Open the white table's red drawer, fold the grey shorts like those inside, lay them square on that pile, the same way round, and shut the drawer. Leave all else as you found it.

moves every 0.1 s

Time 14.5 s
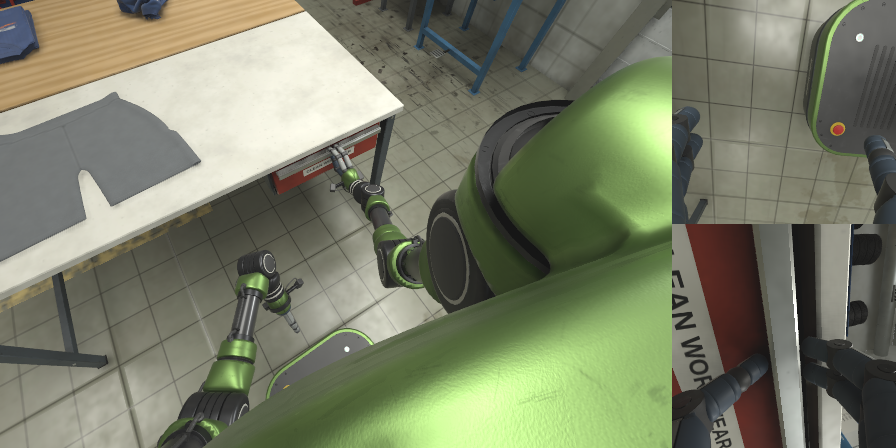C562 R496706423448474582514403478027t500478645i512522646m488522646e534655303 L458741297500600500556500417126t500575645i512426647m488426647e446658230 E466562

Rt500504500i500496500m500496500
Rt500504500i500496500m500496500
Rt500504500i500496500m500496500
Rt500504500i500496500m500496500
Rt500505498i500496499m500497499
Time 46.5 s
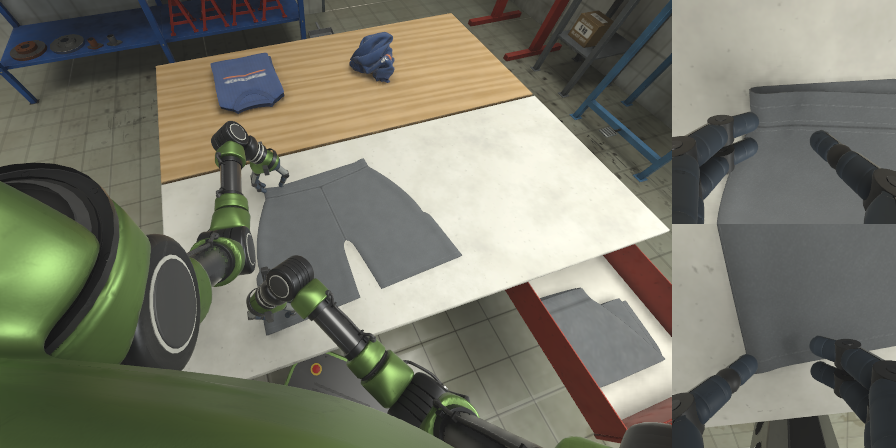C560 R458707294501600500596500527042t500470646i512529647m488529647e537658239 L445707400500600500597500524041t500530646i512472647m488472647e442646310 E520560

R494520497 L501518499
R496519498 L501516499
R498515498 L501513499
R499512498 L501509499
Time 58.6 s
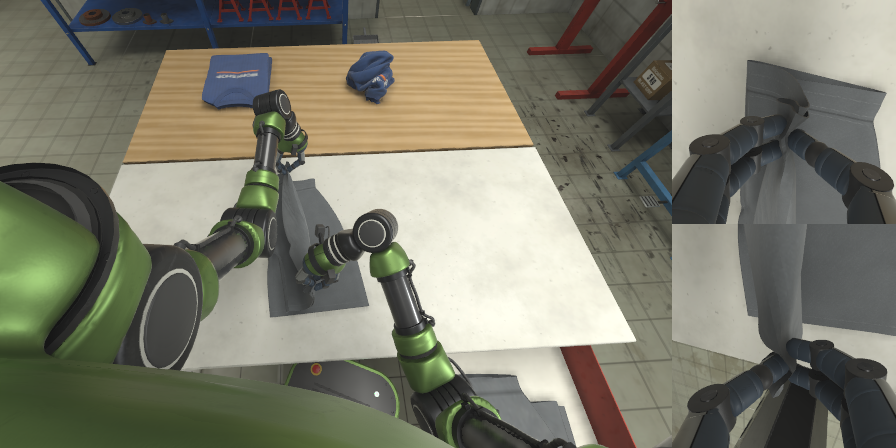C560 R484673304472596492593529524000t500496644i512510646m488508646e547659239 L458691405471595493593530521000t500511645i512494647m488493646e453641319 E520560

hold
hold
hold
hold
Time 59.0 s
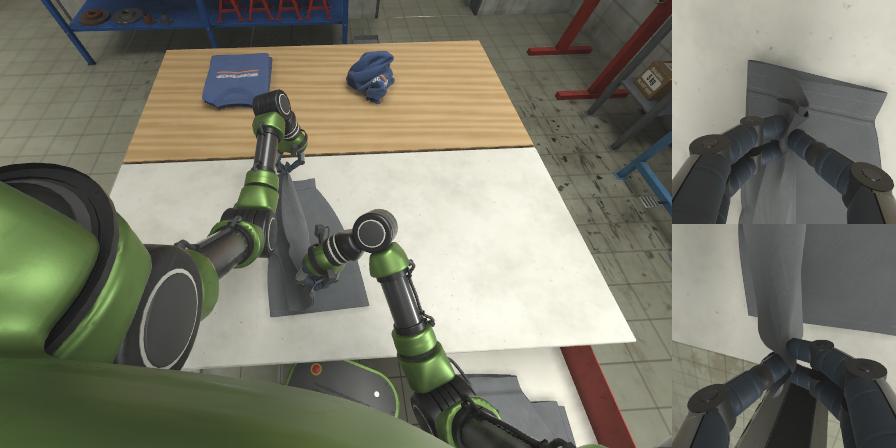C560 R485673304472596492593529524000t500496644i512510646m488508646e547659240 L458691405471595493593530521000t500511645i512494647m488493646e454641319 E520560

hold
hold
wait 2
R503502499500500501500 L502500499500500501500
R506504500 L503502499
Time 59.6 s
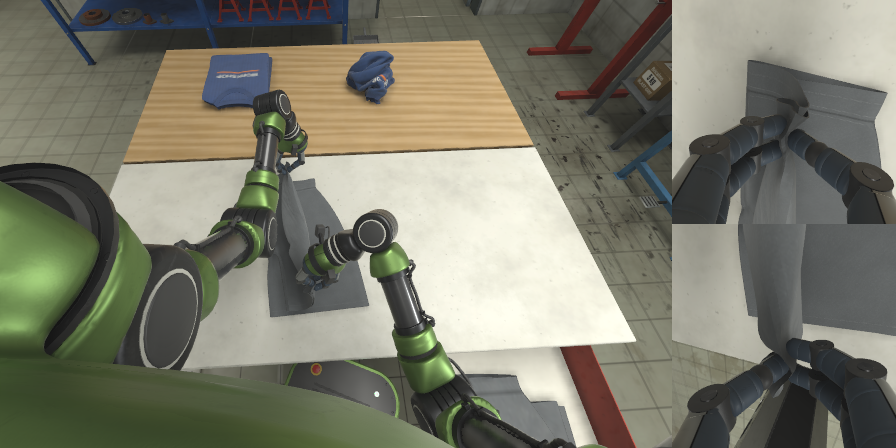C560 R485674304472596492592530524000t500496644i512510646m488508646e547659239 L458691405470595493593530521000t500511645i512494647m488493646e454641319 E520560

R511509501500500502500 L505505500500500502500
R514513501500501503500 L506507500500500503500
R518517502499501504500 L507509501499500505500
R519520502499501505500 L508511501499500506500
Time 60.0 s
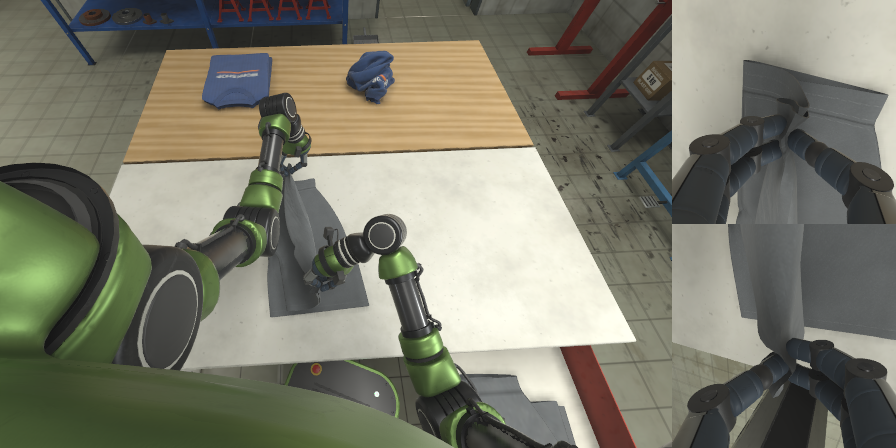C560 R489678305468594492592533523000t500496644i512510646m488508646e549660237 L460694406467594492592534520000t500511644i512494647m488493646e455640320 E520560

R521523503499501505500 L509513501499500506500
R520524503499501505500 L508514501499500506500
R519525503499501505500 L508514501499500505500
R519526502499501505500 L507514501499500505500
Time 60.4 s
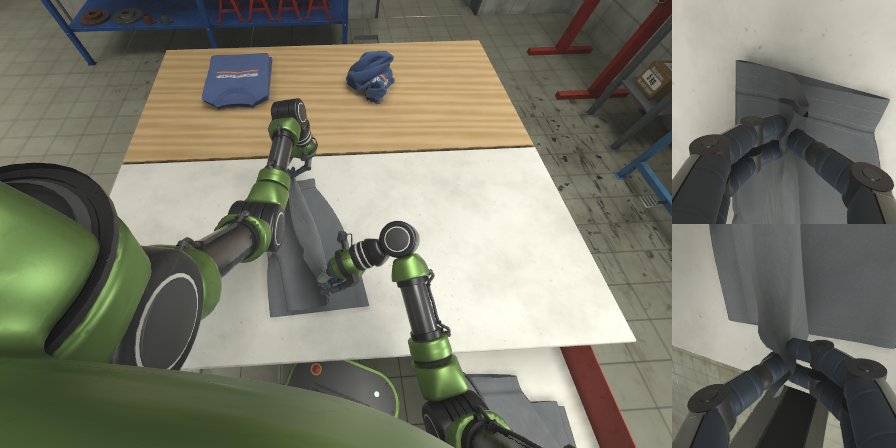C560 R494685307463593491590538522000t500496644i512510646m488509646e551660234 L462698406461592491590540520000t500511644i512494647m488493646e457638322 E520560

R518527502499501505500 L506514501499500505500
R516527503499500505500 L506514501500501505500
R515527503499500505500 L505515501500501504500
R514528502500500504500 L504515500500500504500
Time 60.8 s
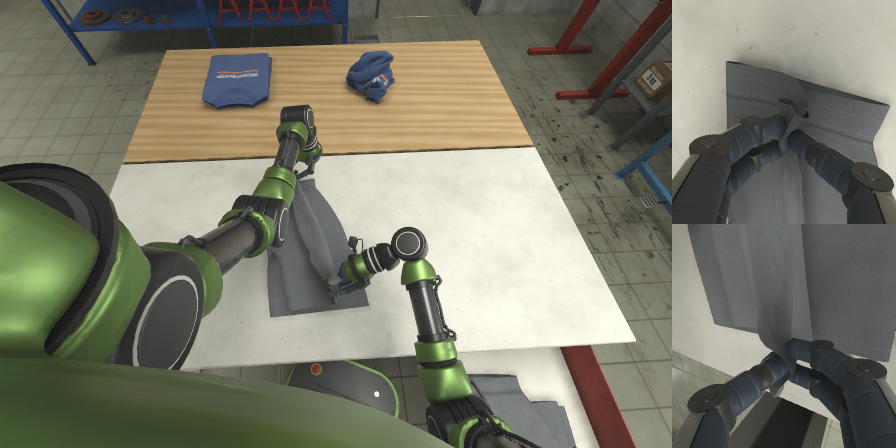C560 R500695308457590489587544521000t500496644i512510646m488509646e552660232 L463704407456589490587545519000t500511644i512493647m488493646e460636324 E520560

R513528502500500504500 L504515500500500504500
R512529501499500504500 L504515500499500504500
R512530502499500504500 L504515500499500503500
R511529502499500504500 L503516500499500503500
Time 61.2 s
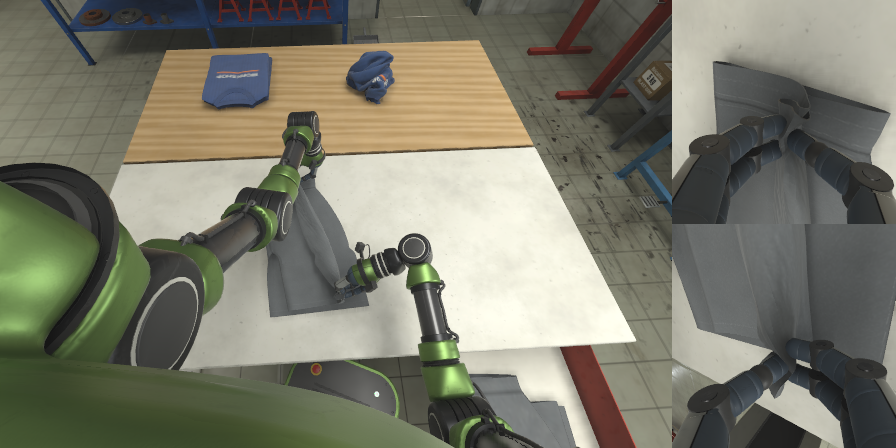C560 R503703309454588489585548521000t500496644i512510646m488509646e553660232 L465708408453587489585548519000t500511644i512493647m488493646e462634326 E520560

R509528502 L502514500500500503500
R507525501500500503500 L502513499500500503500
R505520500 L501509499
R504514500500500502500 L501507499500500501500
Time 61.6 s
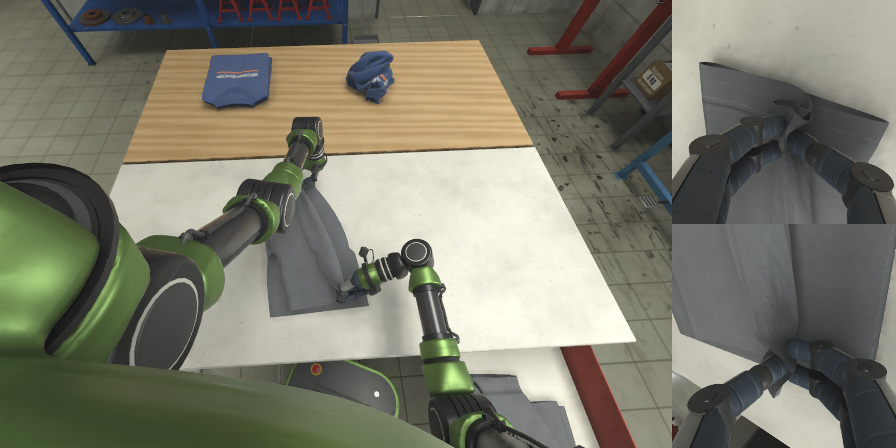C560 R506712309450586488584551520000t500496644i512510646m488508646e553660234 L465713408450586489584551518000t500511644i512493647m488493646e463631329 E520560

R502508500 L500504499500500501500
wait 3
R500500499
hold
hold
R499496499 L499497498500500499500
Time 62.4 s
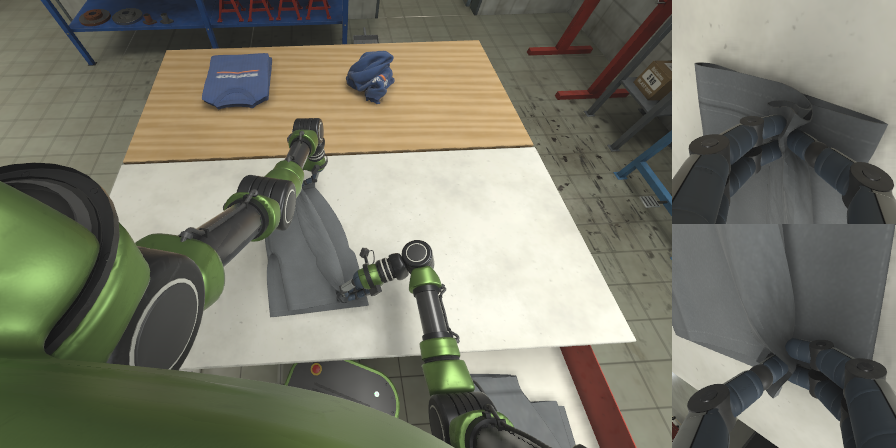C560 R506714310450586488583552520000t500496644i512510646m488508646e553660235 L465714408449585489583552518000t500511644i512493647m488493646e463629330 E520560

R498490498 L498495498501500498500
R496481498 L496492498501499497500
R494474497500499501500 L495488497501499496500
R491465497 L493485497502498495500
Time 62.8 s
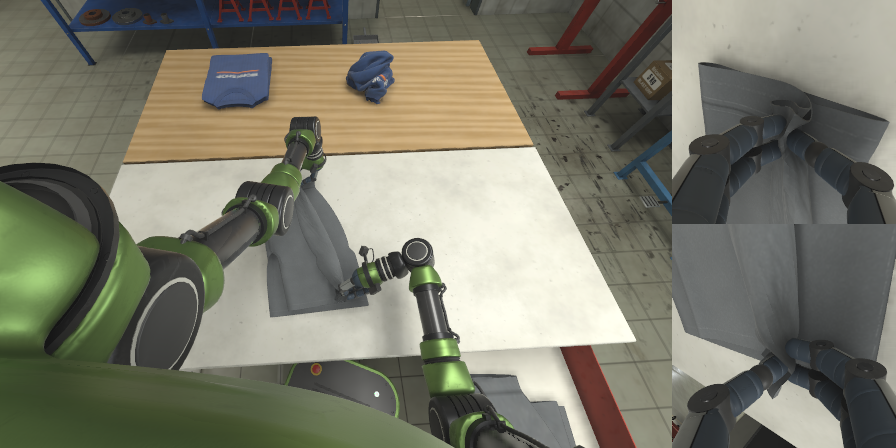C560 R505710309450586488583552520000t500496644i512510646m488508646e553660234 L464713408451587489585550519000t500511644i512493647m488493646e462632328 E520560

R489460497499499501500 L492482497502498493500
R487456497499499501500 L491481496502498493500
R485454497499498501500 L491479497502498492500
R484454497 L491479497502498492500
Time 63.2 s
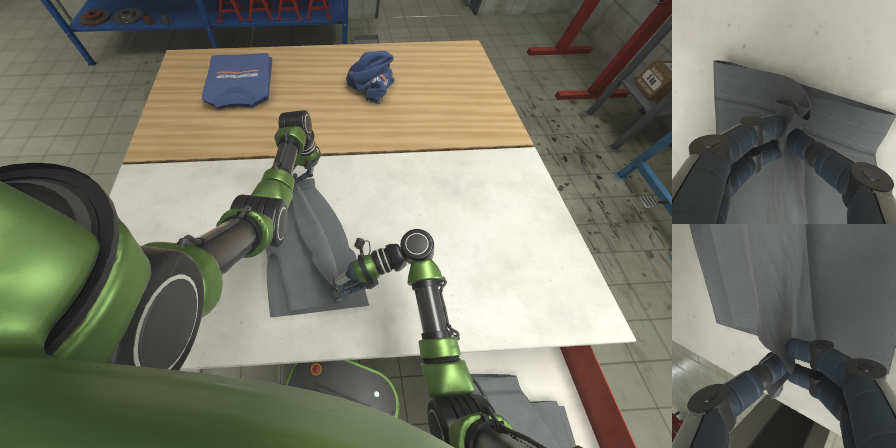C560 R501696309449585487582552521000t500496644i512510646m488508646e553660234 L462707407459591490588542522000t500511644i512493647m488493646e458637323 E520560

R483455496500498501500 L491479497502498492500m500523487
R481456496 L492480496502498492500
R480456496500499502500 L491480496502498493500
R479456496 L492480496502498493500
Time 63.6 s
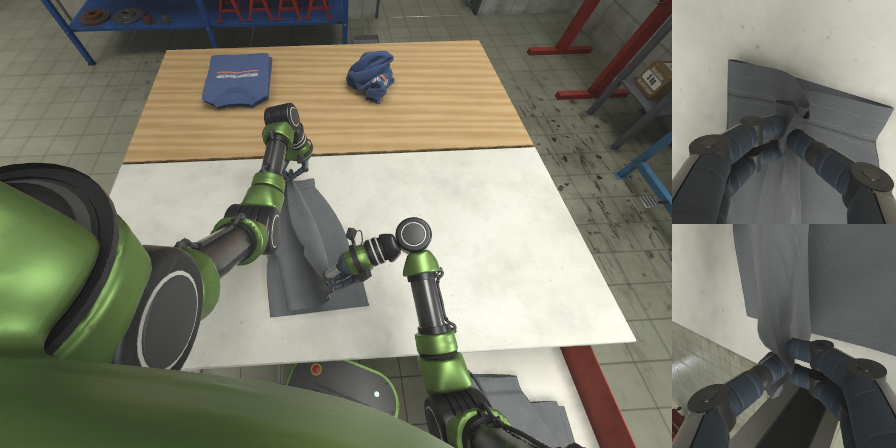C560 R495682308449585486582553523000t500496644i512510646m488508646e552660236 L459701406467594492591534525000t500511644i512493647m488493646e455640320 E520560

R478457496499499502500 L491479497502498493500
R478460495 L492481497502498493500
R479465495 L492483497502498493500
R482471496500499501500 L494486497501498494500
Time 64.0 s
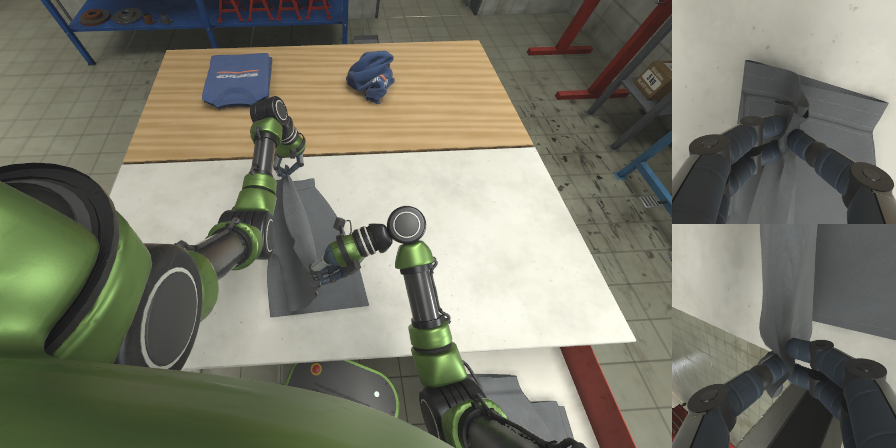C560 R488669307448584485581554523000t500496644i512510646m488508646e550659240 L457695406475597493593526528000t500511644i512493647m488493646e452641318 E520560

R486478497 L496488498
R492486497 L498492499501499498500
hold
hold
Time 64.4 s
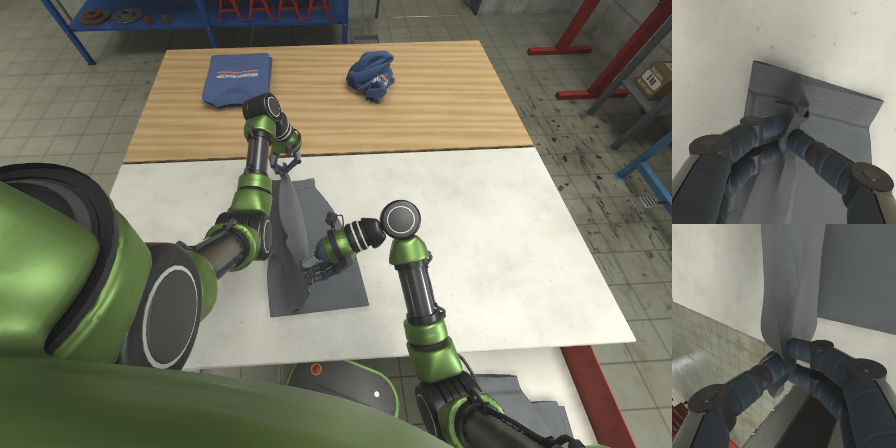C560 R485664307448584484581554523000t500497644i512510646m488508646e549659242 L456692406479597493593522529000t500511644i512493647m488494646e451642318 E520560

hold
hold
R500499499
B497505498
B490515493
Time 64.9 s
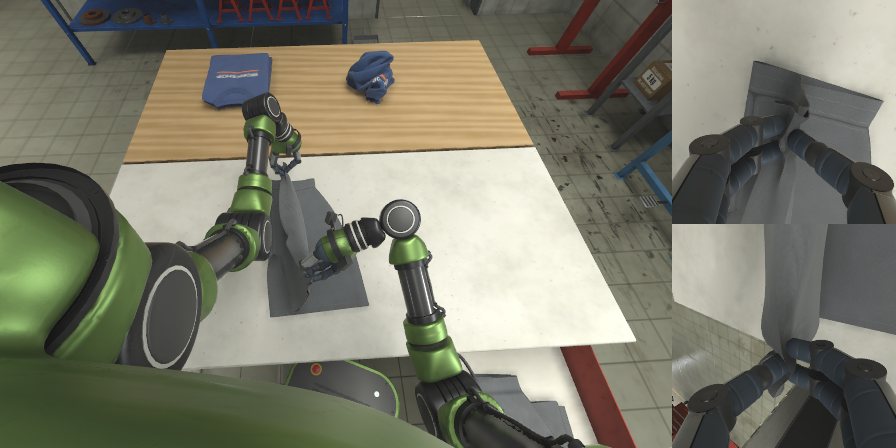C560 R484663307447584484580555523000t500497644i512510646m488508646e548659242 L455692406479597494593522529000t500511644i512493647m488494646e450642318 E520560

B482528487
L496498497500500499500 B476539482
L494499497 B472547479
B469551478
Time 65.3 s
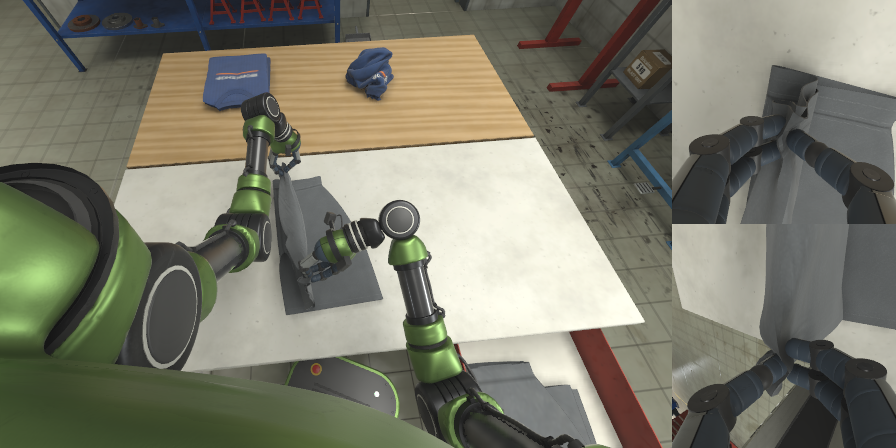C560 R484663306447584485580555523000t500497644i512510646m488508646e548659242 L455692405479597494593522529000t500511644i512493647m488494646e450642317 E520560

B469550478
B472546479
B477538483
B483527488
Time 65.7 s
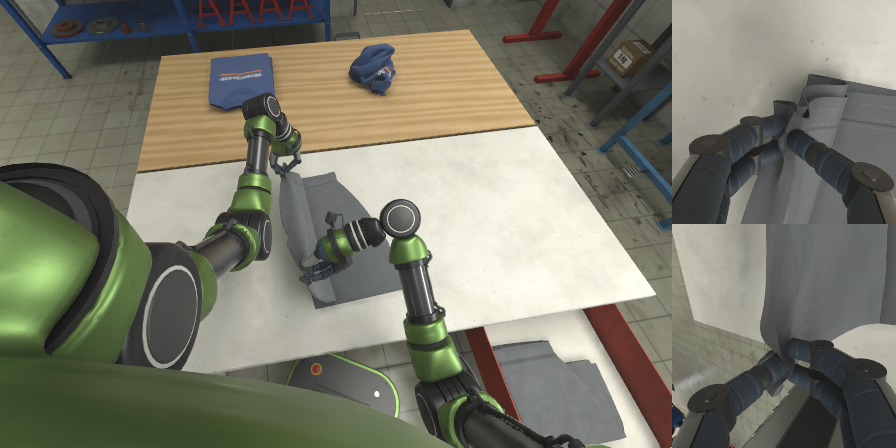C560 R485663307448584485581554523000t500497644i512510646m488508646e551659243 L457692406479598493593522529000t500511644i512493647m488494646e453642318 E520560

B491514493
R504499499500500501500
hold
hold
